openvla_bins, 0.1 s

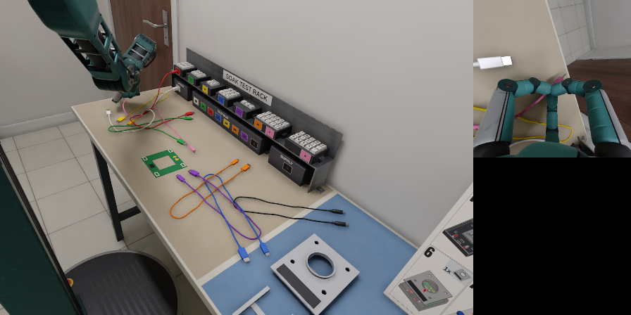R -451 -238 1107, -51 35 78, 28 -79 54, 1, tips 0 -10 137, 5 3 135, -9 5 137. Base. Camera 554, 9 -79 -60

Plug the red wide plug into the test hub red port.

127 132 131 123 123 123 0 128 128 128 128 128 128 128 128 128 128 128 128
